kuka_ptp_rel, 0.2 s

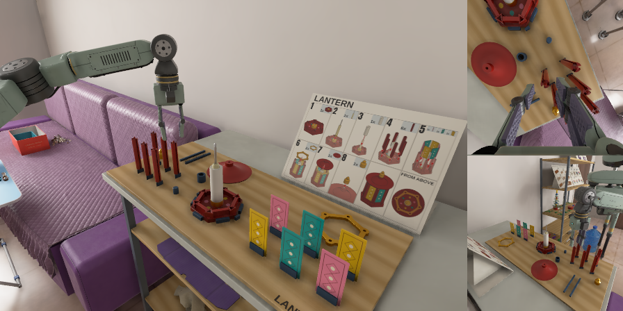R joints -18 110 85 73 72 100 83, 776 -204 173, -1 0 -100, -65 76 0, 40. Torso joints 579. Base. Camera 116 -719 480, 82 38 -43, 42 -91 0

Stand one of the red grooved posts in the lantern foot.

PTP_REL {A1 -0.24, A2 -0.61, A3 0.33, A4 0.74, A5 0.38, A6 -0.67, A7 -0.27}
